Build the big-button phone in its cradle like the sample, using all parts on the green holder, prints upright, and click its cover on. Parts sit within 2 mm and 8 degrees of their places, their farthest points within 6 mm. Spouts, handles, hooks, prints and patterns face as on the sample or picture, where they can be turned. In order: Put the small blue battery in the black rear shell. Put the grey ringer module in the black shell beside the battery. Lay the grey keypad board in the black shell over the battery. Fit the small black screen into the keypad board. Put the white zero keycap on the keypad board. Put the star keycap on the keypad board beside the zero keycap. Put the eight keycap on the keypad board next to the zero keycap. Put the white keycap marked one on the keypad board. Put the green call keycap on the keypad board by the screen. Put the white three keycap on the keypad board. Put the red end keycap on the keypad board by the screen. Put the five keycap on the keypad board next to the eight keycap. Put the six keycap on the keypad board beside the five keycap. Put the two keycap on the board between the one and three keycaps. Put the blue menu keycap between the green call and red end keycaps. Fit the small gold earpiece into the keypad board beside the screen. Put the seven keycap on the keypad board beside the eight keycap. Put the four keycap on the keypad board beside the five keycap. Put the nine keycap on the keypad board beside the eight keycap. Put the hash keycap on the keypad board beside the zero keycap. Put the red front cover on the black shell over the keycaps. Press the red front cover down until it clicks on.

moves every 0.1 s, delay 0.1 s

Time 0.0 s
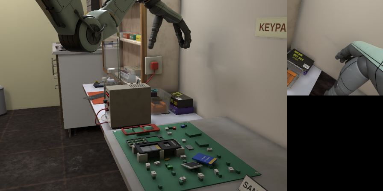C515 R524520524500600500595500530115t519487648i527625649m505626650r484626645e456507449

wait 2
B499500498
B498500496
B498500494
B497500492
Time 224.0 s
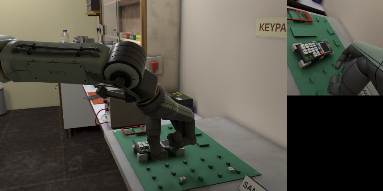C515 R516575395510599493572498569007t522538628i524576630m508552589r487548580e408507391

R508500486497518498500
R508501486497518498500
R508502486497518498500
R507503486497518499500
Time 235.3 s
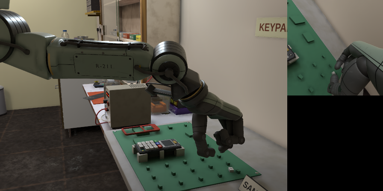C515 R545574396512598484587497549007t522538629i524575631m508552589r487548579e428505389

R518506494499516500500
R514508495500511499500
R507509497500506499500
R502506499
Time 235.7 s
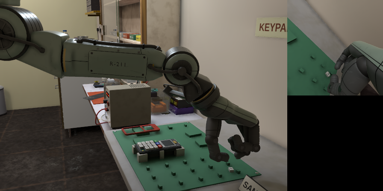C515 R552577393509598482595497531007t522538629i524575631m508552589r487548579e435504390

hold
R499500500500500500500
hold
R500501500
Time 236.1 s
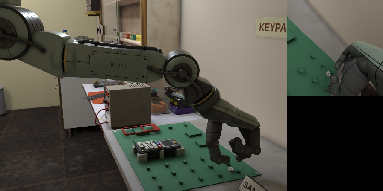C515 R552578393509598482596497529007t522538629i524575631m508552589r487548579e435503390

R500503502
R499506503500501500500
R499508502
R499509501
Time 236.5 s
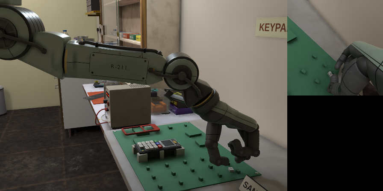C515 R552580394508598482596497529007t522538629i524575631m508552589r487548579e436503390

R500509500
R501508500
hold
R500501500
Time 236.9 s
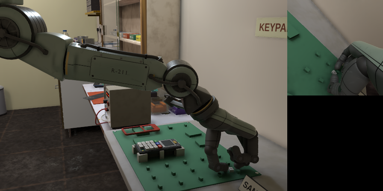C515 R552584394508598482596497529007t522538629i524575631m508552589r487548579e437503391

hold
Rt500503500i500497500
Rt500505500i500495500
Ri500495500
Rt500503500i501495500
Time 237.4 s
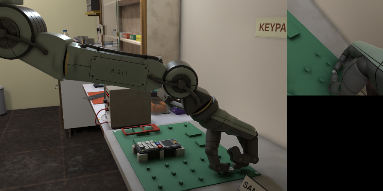C515 R552584394509598482596497529001t522542629i524571631m508552589r487548579e437503391

Rt500502500i501495500
Rt500502500i501495500
Rt500499500i500499500
Rt500501498i500499498m500500499r500500499
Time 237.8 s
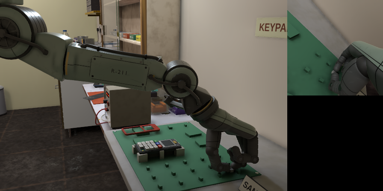C515 R552584394509598482596497529000t522543629i525567631m508552589r487548579e437503391

Rt500503498i500498498m500500496r500500496
hold
R500499500t501504499i501497499m500500496r500500496
R500498500m500500496r500500497
